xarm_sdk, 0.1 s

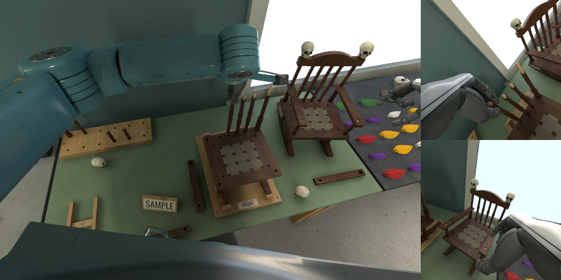R 525 -444 1048, -8 42 -90, 98 18 -1, 39, tips 15 9 124, 15 84 125, 6 44 75. L 507 -10 1073, -1 -1 -100, -100 -10 1, 6, tips 15 -34 124, 24 -55 126, 7 -55 125. Base. Camera 106 8 1459, 55 6 -84, 12 -99 0
right.set_servo_cartesian([524.9, -443.8, 1047.8, -179.5, -25.2, 100.3])
right.set_gripper_position(349)
right.move_thumb(15.1, 9.5, 124.3)
right.move_index(15.3, 83.9, 125.4)
right.move_middle(6.2, 43.7, 74.7)
left.set_servo_cartesian([506.5, -10.0, 1073.2, 179.6, -0.3, -84.4])
left.set_gripper_position(54)
left.move_thumb(15.4, -34.0, 124.1)
left.move_index(24.1, -55.2, 125.5)
left.move_middle(6.8, -55.1, 125.4)
base.move(0.0, 0.0, 0.0)

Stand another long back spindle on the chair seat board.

right.set_servo_cartesian([524.9, -443.6, 1047.9, -179.5, -25.2, 100.3])
right.set_gripper_position(350)
right.move_thumb(15.1, 9.3, 124.3)
right.move_index(15.2, 83.1, 125.5)
right.move_middle(6.2, 43.8, 74.8)
left.set_servo_cartesian([505.4, -8.3, 1067.3, 180.2, -0.8, -84.4])
left.set_gripper_position(25)
left.move_thumb(15.5, -36.0, 123.5)
left.move_index(23.4, -53.9, 124.7)
left.move_middle(6.7, -53.9, 124.9)
base.move(-0.1, 0.2, 0.0)
